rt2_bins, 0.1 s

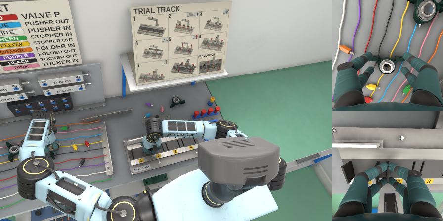R 384 38 48, 0 -2 -100, 3 -100 2, 0, tips 19 -6 130, 19 8 131, -19 7 131, -19 -7 130. L 506 496 55, -8 19 -98, 93 37 0, 64, tips 19 40 131, 19 -40 131, -19 -40 131, -19 40 131. Base. Camera -3 254 1107, 46 -29 -84, -30 -94 15

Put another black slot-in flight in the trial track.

0 128 128 128 128 128 128 250 128 126 128 128 130 128 128 130 128 128 126 128 128 128 128 128 128 128 109 128 128 128 128 128 128 128 128 128 128 128 128 128 128 128
